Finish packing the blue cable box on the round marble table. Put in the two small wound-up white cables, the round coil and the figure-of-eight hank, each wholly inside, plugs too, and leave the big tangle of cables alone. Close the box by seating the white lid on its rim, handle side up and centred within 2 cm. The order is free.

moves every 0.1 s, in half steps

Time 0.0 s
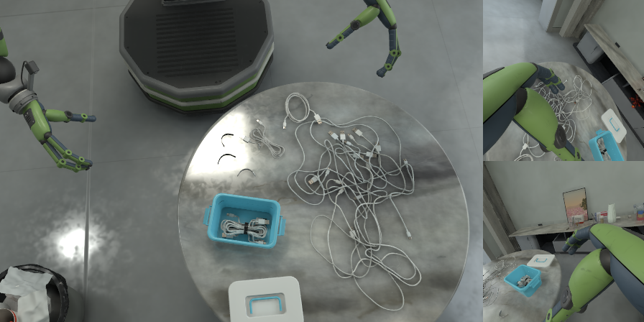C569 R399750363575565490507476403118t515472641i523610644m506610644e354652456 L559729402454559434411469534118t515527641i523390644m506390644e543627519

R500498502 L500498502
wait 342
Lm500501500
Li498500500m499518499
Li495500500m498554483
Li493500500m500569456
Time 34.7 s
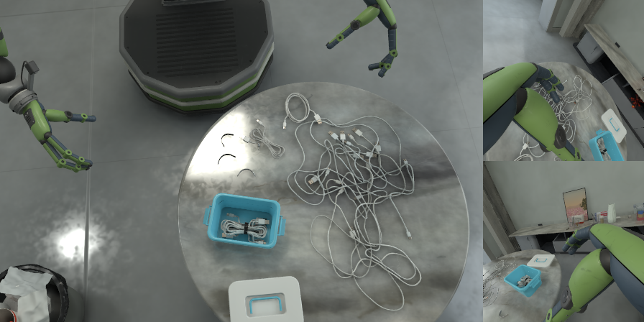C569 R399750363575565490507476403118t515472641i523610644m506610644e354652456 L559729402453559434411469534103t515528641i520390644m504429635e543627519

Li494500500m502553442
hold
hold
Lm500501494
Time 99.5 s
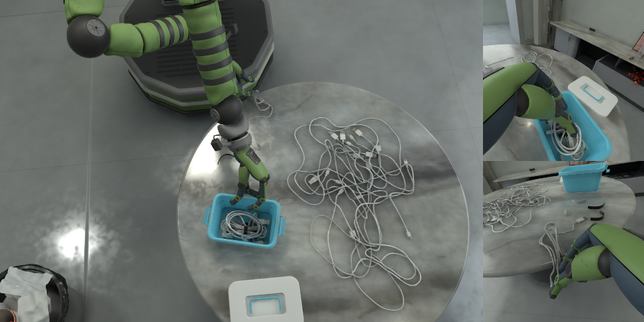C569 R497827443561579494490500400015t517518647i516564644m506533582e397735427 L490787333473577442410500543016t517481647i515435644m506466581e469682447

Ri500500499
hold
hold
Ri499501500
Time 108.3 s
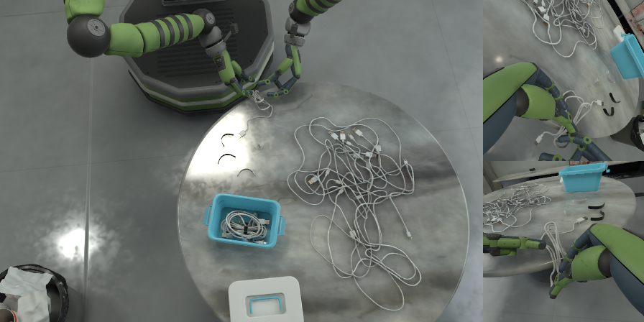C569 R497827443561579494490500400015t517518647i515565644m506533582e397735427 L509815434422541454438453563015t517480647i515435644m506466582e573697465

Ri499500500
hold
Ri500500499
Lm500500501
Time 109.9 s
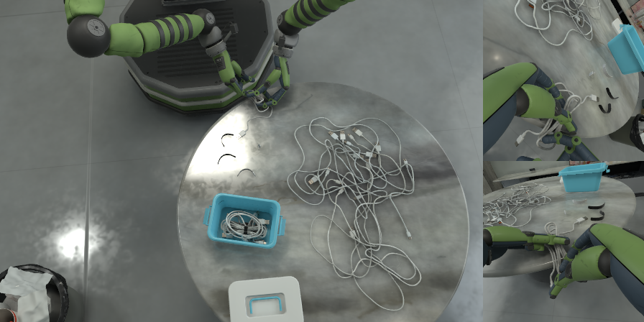C569 R497827443561579494490500400015t517518647i515565644m506533582e397735427 L500820427421541454438453563012t517478647i515435644m506466582e567703459

Lm500501500
hold
L498498500
Lt498503500m500500499
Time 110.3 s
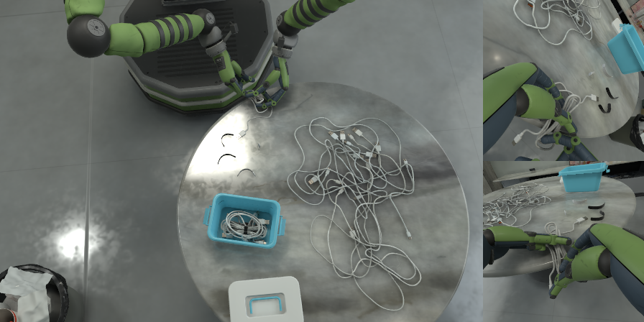C569 R497827443561579494490500400015t517518647i515565644m506533581e397735427 L500820427422541454438453563014t516480647i515435644m506467582e567703458

hold
Lt499503500
hold
Lt499501500
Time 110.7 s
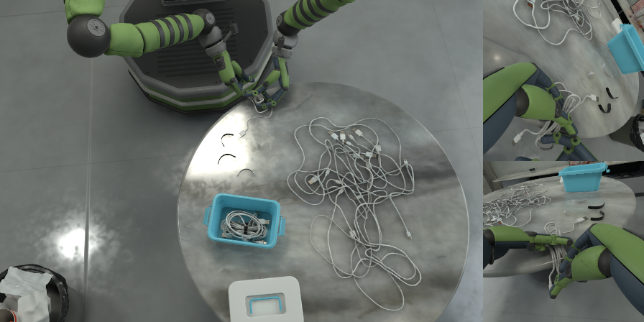C569 R497827443561579494490500400015t517518647i515565644m506533581e397735427 L500820427422541454438453563016t516482647i515435644m506467581e567703458

Lt499497500i500503500
Lt499495500i500505500
Li500505500
Lt499495500i500505500
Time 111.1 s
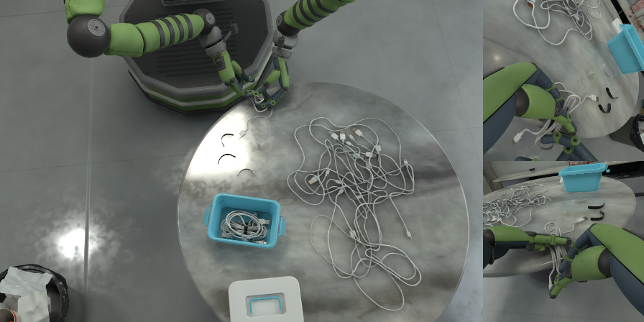C569 R497827443561579494490500400015t517518647i515565644m506533582e397735427 L500820427422541454438453563010t516478647i515440644m506466581e567703458

Lt499496500i500505500
Lt499496500i500506500
Lt499496500i500506500
Ri501500500 Li500506500
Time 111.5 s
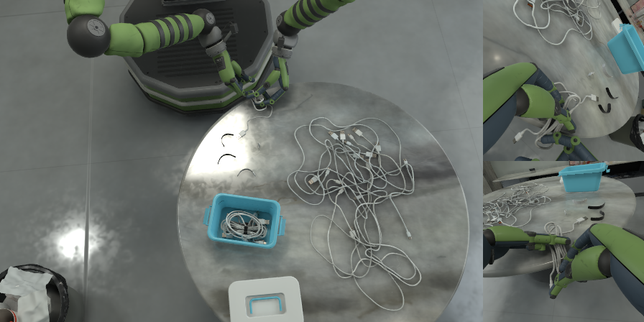C569 R497827443561579494490500400015t517518647i515565644m506533581e397735427 L500820427422541454438453563003t516474647i515446644m506466581e567703458

Lt499496499i500506499
Li500506499
Lt499496500i500506500
Lt499495499
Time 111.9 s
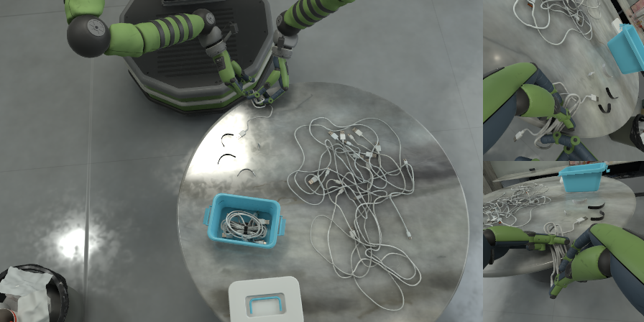C569 R497827443561579494490500400015t517518647i516564644m506533582e397735427 L500820427422541454438453563000t516471646i515452644m506466581e567703458

Ri499500500 Li500505500
Lt499495499i500506499
Lt499495499i500507499
Lt499493500i501508496
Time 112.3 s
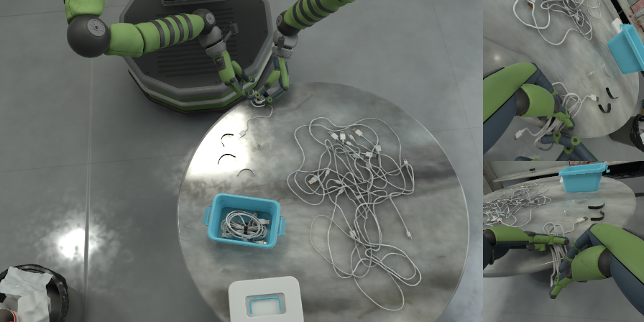C569 R497826443561579494490500400015t517518647i515564644m506533581e397735427 L500820427422541454438453563000t516470646i515455645m506466581e567703458

Lt500480498i503519490m501501496
Lt502467495i506529483m501500496
Lt500464494i503530481m501500496
Lt499465494i499527483m500500496
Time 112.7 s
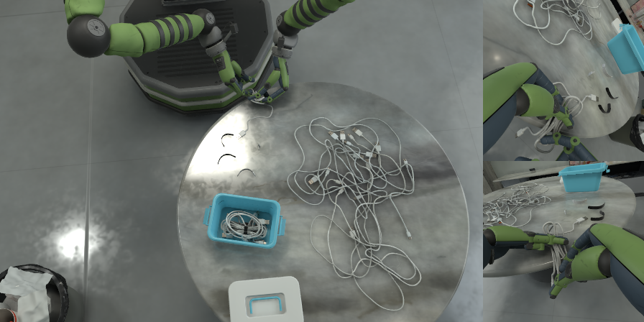C569 R497827443561579494490500400015t517518647i515564644m506533581e397735427 L500820427422541454438453563000t514467646i516458643m507465578e567703458

Li504528482m500500496
Ri500501500
Lm501500496
hold
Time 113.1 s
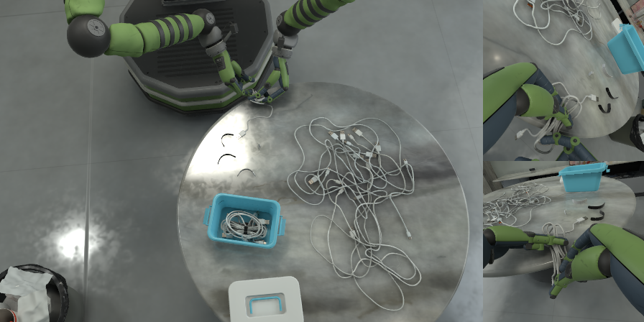C569 R497827443561579494490500400015t517518647i515564644m506533582e397735427 L500820427422541454438453563000t513467646i515457644m506465577e567703458

Ri500502500
hold
hold
hold
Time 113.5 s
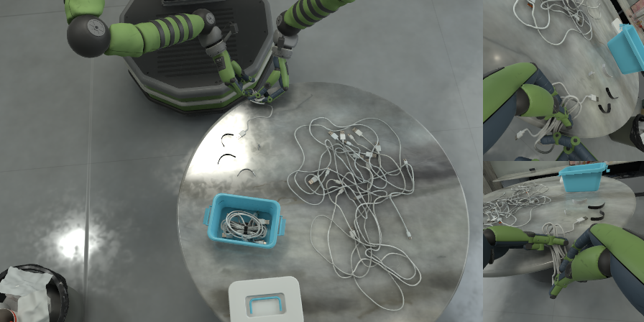C569 R497827443561579494490500400015t517518647i515564643m506533582e397735427 L500820427422541454438453563000t513467646i515457644m506465577e567703458

hold
hold
hold
hold
